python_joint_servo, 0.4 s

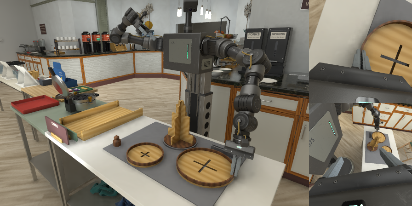R joints 101 43 -41 132 -64 38 -86, 330 -93 554, -10 78 -62, 89 34 29, 110. L joints 78 65 -123 61 -24 6 -65, 537 692 29, 40 11 -91, 30 -95 2, 4. Torso joints 801. Base. Camera 1197 986 561, -60 -73 -33, -77 64 -2
right.servo_j([1.755, 0.752, -0.719, 2.302, -1.124, 0.671, -1.503])
right.gripper.move(0.110)
left.servo_j([1.356, 1.133, -2.151, 1.059, -0.418, 0.110, -1.127])
left.gripper.move(0.004)
torso.move(0.801)
base.move(0.000, 0.000, 0.000)

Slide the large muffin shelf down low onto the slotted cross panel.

right.servo_j([1.755, 0.755, -0.716, 2.305, -1.122, 0.672, -1.500])
left.servo_j([1.412, 1.166, -2.148, 1.108, -0.466, 0.096, -1.143])
left.gripper.move(0.000)
